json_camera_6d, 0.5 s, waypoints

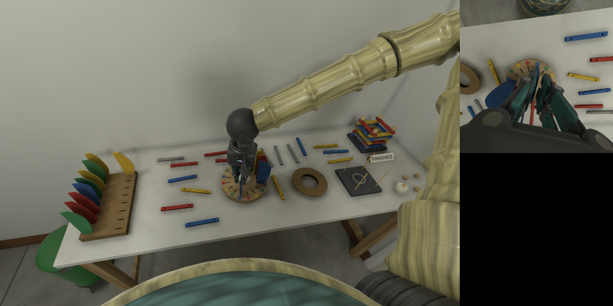R 39 74 706, 2 62 78, -97 -16 16, 12. Base. Camera 728, 0 -69 -73
{"arm": {"position": [0.039, 0.074, 0.706], "rotation": [-0.223, 0.768, -0.601, -0.975, -0.162, 0.155], "gripper": 0.012}, "base": [0.000, 0.000, 0.000]}

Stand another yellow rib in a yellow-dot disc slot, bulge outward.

{"arm": {"position": [0.028, 0.041, 0.674], "rotation": [-0.182, 0.775, -0.606, -0.983, -0.130, 0.129], "gripper": 0.012}, "base": [0.000, 0.000, 0.000]}
